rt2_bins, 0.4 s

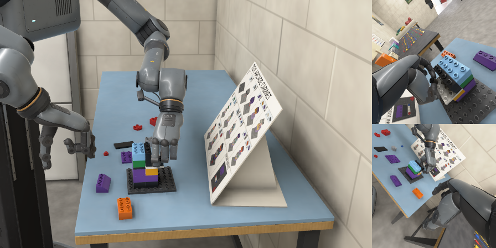R 418 -329 192, 0 0 -100, 64 76 0, 52, tips 17 0 124, 28 93 125, 6 44 75, -13 40 67. L 500 -72 74, 0 -3 -100, -35 94 -3, 5, tips 17 -30 107, 25 -58 109, 6 -45 63, -14 -43 56. Base. Camera 954 -977 617, -36 85 -39, 92 40 2

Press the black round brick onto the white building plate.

0 128 128 128 128 128 128 115 128 128 128 128 128 128 128 128 128 128 128 128 127 129 146 128 127 129 204 128 135 129 129 120 128 128 128 132 128 129 132 128 128 128
